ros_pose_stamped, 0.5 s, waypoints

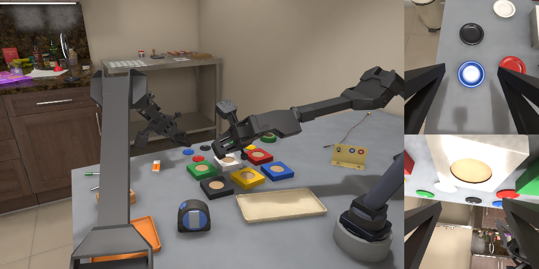R 417 55 54, 76 -7 -65, -4 99 -16, 66. L 548 133 44, -6 -64 -77, -100 8 1, 57. Camera -217 487 439, 80 -44 -40, -49 -87 -2
right_pose: {position: {x: 0.4169, y: 0.0553, z: 0.0538}, orientation: {x: -0.054, y: 0.906, z: -0.064, w: 0.414}}
right_gripper: {position: 0.0660}
left_pose: {position: {x: 0.5479, y: 0.1329, z: 0.0435}, orientation: {x: 0.638, y: -0.691, z: 0.227, w: 0.254}}
left_gripper: {position: 0.0570}

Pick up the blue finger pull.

right_pose: {position: {x: 0.4623, y: 0.0478, z: 0.0323}, orientation: {x: -0.047, y: 0.907, z: -0.065, w: 0.414}}
left_pose: {position: {x: 0.5449, y: 0.1336, z: 0.0228}, orientation: {x: 0.639, y: -0.688, z: 0.230, w: 0.255}}
